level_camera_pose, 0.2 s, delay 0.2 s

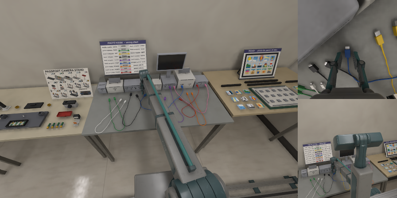R -38 778 798, 1 100 3, 88 0 -48, 31. Base. Camera 1659, 0 73 68, 100 0 0
R490695449501600503588500452031 B500500500

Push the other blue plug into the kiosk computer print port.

R490697449501600503587500451031
